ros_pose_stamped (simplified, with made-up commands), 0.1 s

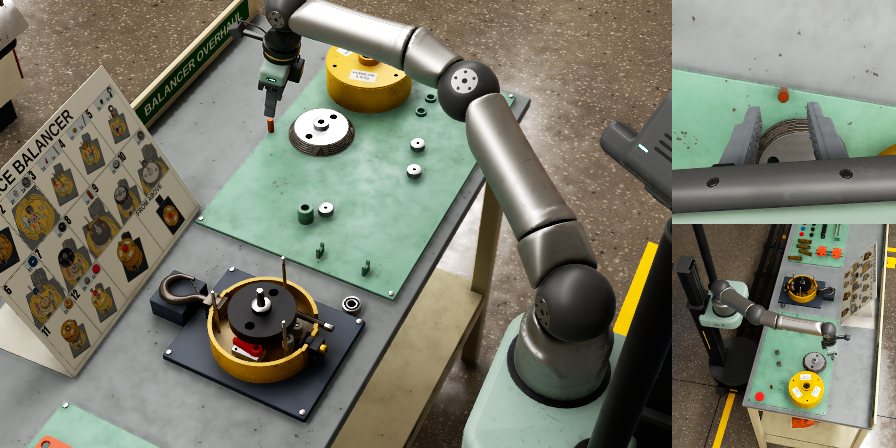R 702 -286 1010, 17 3 -99, 21 -98 1, 40. Camera -28 951 2236, 29 -60 -74, -91 -42 -1
pose: {position: {x: 0.7018, y: -0.2864, z: 1.0097}, orientation: {x: -0.990, y: -0.107, z: -0.086, w: 0.006}}
gripper: {position: 0.0396}

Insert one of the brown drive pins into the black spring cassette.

pose: {position: {x: 0.7037, y: -0.2855, z: 0.9947}, orientation: {x: -0.990, y: -0.107, z: -0.089, w: 0.010}}
gripper: {position: 0.0276}
